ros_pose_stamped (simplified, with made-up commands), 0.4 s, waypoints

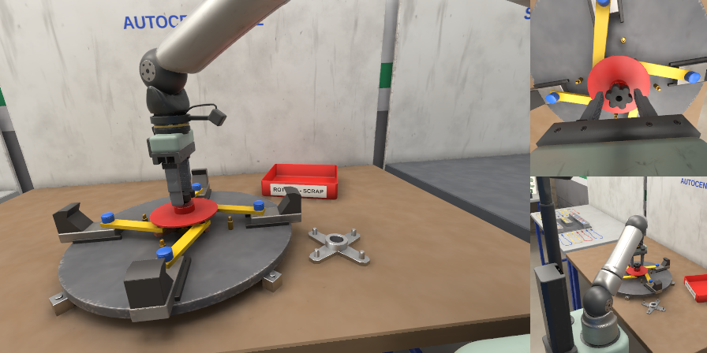R 490 459 111, 0 0 -100, -100 7 0, 55. Camera -4 332 287, 95 -8 -30, -9 -99 -5
pose: {position: {x: 0.4896, y: 0.4590, z: 0.1108}, orientation: {x: -0.682, y: 0.732, z: 0.001, w: 0.001}}
gripper: {position: 0.0551}

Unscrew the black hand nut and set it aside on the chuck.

pose: {position: {x: 0.4891, y: 0.4589, z: 0.1112}, orientation: {x: -0.281, y: 0.960, z: 0.001, w: 0.001}}
